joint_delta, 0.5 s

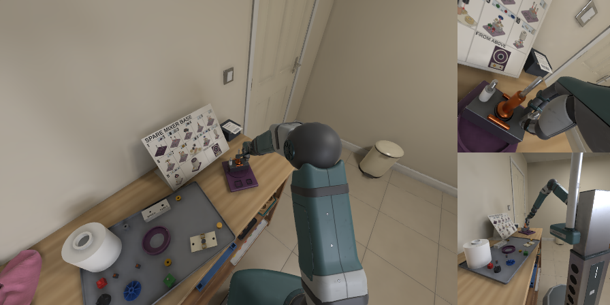R joints -20 40 98 1 1, 651 232 102, 5 3 -100, 94 33 5, 7, tips 16 36 124, 24 57 126, 7 58 125. Torso joints 686. Base. Camera 19 190 780, 69 15 -71, 21 -98 0

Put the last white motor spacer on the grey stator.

R500500500500500515t500492500i500509500m500509500 B500500500
